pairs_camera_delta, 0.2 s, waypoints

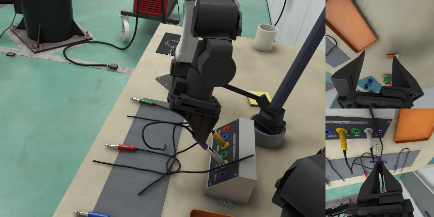R 85 61 672, -27 89 38, 7 41 -91, 12. L 158 258 435, -9 80 59, 59 52 -61, 75. Camera 582, 9 -79 -61

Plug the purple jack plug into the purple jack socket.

R: position x=+4 y=+23 z=+12 rotation rx=+0.0 ry=+0.2 rz=+0.2 grip=-10 | L: position x=+0 y=+0 z=+0
